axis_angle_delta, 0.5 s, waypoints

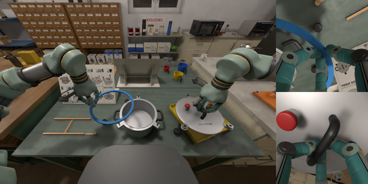R 387 -314 200, 0 0 -100, -1 -100 0, 0, tips 0 -9 144, 5 0 144, -4 1 144. L 421 233 203, 0 1 -100, 0 100 1, 5, tips 0 15 146, 6 -6 144, -5 -6 144. Base. Head 0 42. Camera 110 -1 570, 74 0 -68, 0 -100 0

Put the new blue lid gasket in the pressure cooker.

right position: 0.0 0.0 0.3; rotation: 0.90 -0.43 0.00 0.2; gripper: 4.7; thumb: 0.0 3.0 -2.3; index: -3.8 -1.9 -4.3; middle: 3.7 -1.9 -4.4
left position: 0.8 -12.9 -1.4; rotation: -1.00 0.03 0.01 0.3; gripper: 0.9; thumb: 0.0 -1.9 -1.1; index: -1.9 1.3 -1.6; middle: 2.0 1.4 -1.7
base: 0.0 0.0 0.0
head: -0.1 0.0
